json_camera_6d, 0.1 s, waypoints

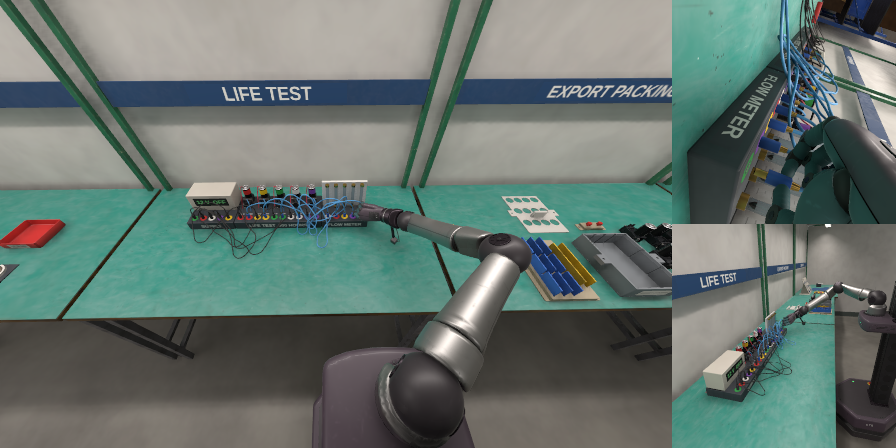R 114 -69 1008, -21 -42 88, -98 13 -18, 1, tips 19 34 106, 19 56 107, 7 45 62, -10 43 55, -22 42 50. Base. Camera 782, 0 -67 -74
{"arm": {"position": [0.114, -0.069, 1.008], "rotation": [0.037, 0.900, 0.435, -0.976, 0.126, -0.177], "gripper": 0.001, "thumb": [0.019, 0.034, 0.106], "index": [0.019, 0.056, 0.107], "middle": [0.007, 0.045, 0.062], "ring": [-0.010, 0.043, 0.055], "little": [-0.022, 0.042, 0.050]}, "base": [0.000, 0.000, 0.000]}

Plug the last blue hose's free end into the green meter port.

{"arm": {"position": [0.113, -0.067, 1.008], "rotation": [0.039, 0.902, 0.431, -0.976, 0.126, -0.177], "gripper": 0.000, "thumb": [0.020, 0.041, 0.102], "index": [0.020, 0.048, 0.102], "middle": [0.007, 0.045, 0.062], "ring": [-0.010, 0.044, 0.055], "little": [-0.021, 0.042, 0.050]}, "base": [0.000, 0.000, 0.000]}
